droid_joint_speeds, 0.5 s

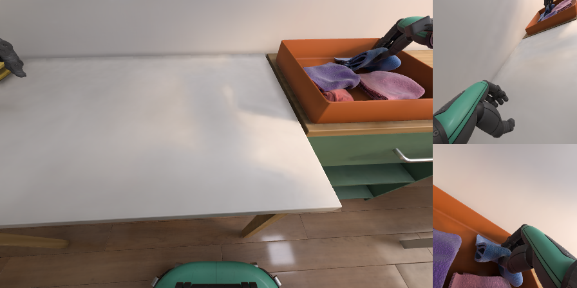R joints 116 71 -92 75 70 -31 23, 750 -496 868, 45 -5 -89, 88 -11 46, 4, tips 12 33 125, 22 52 126, 1 52 127, -13 48 122, -27 49 109. L joints 14 79 39 106 103 -79 -18, 516 403 927, 12 -9 -99, -84 52 -15, 40, tips 15 -20 124, 21 -74 125, 4 -74 125, -13 -75 122, -28 -77 109. Torso joints 80. Base. Head 0 32. Camera 246 0 1086, 59 0 -81, 0 -100 0

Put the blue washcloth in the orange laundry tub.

[0.00, -0.01, 0.01, -0.03, 0.20, -0.24, -0.17, 1.00, 0.000, 0.000, 0.000, 0.000, 0.000, 0.000, 0.000, 0.000, 0.000, 0.000, 0.000, 0.000, 0.000, 0.000, 0.000, 0.00, 0.00, 0.00, 0.00, 0.00, 0.00, 0.00, 0.58, 0.000, 0.000, 0.000, 0.000, 0.000, 0.000, 0.000, 0.000, 0.000, 0.000, 0.000, 0.000, 0.000, 0.000, 0.000, 0.000, 0.000, 0.000, 0.000, 0.00, 0.00]
